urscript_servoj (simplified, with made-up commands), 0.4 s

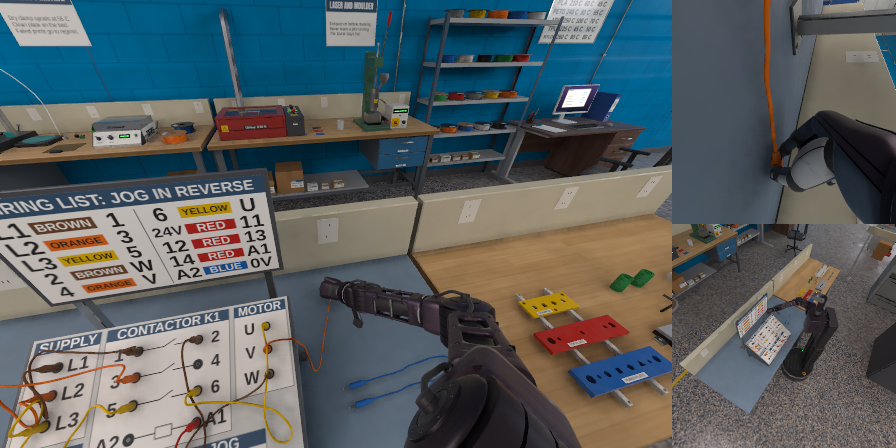R joints 17 56 -42 73 -5 -8 13, 529 -429 12, 51 -53 -68, 75 66 6, 0, tips 11 30 104, 16 50 106, 5 37 55, -8 33 49, -18 33 45. Torso joints 782. Base. Head -43 35. Camera 114 -63 670, 60 -56 -58, -69 -73 0
servoj([0.2951, 0.9846, -0.7367, 1.2723, -0.0804, -0.1454, 0.2215])
rq_move(254)
set_thumb([0.011, 0.030, 0.104])
set_index([0.016, 0.050, 0.106])
set_middle([0.005, 0.037, 0.055])
set_ring([-0.008, 0.033, 0.049])
set_little([-0.018, 0.033, 0.045])
set_torso([0.782])
set_base([0.000, 0.000, 0.0000])
set_head([-0.7548, 0.6121])

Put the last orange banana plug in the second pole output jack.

servoj([0.3204, 1.0649, -0.8021, 1.3800, -0.0057, -0.1925, 0.2433])
rq_move(255)
set_thumb([0.015, 0.051, 0.096])
set_index([0.017, 0.028, 0.096])
set_middle([0.005, 0.038, 0.053])
set_ring([-0.008, 0.034, 0.048])
set_little([-0.018, 0.034, 0.044])
set_head([-0.7520, 0.6130])
